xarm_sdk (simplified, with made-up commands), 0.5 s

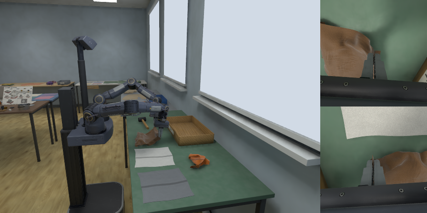R 556 -215 84, -13 -6 -99, -99 -2 13, 2. L 550 23 87, -13 -19 -97, 99 2 -13, 2. Base. Camera 312 -1622 688, 17 95 -25, 99 -17 0
right.set_servo_cartesian([555.9, -215.5, 83.6, 172.6, -3.0, -88.5])
right.set_gripper_position(14)
left.set_servo_cartesian([550.1, 23.5, 86.5, -172.2, 11.0, 92.5])
left.set_gripper_position(16)
base.move(0.0, 0.0, 0.0)

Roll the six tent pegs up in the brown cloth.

right.set_servo_cartesian([573.3, -216.0, 59.8, 177.0, -3.2, -88.7])
right.set_gripper_position(0)
left.set_servo_cartesian([567.9, 23.7, 62.5, -176.7, 11.0, 91.6])
left.set_gripper_position(0)
base.move(0.0, -0.1, 0.0)
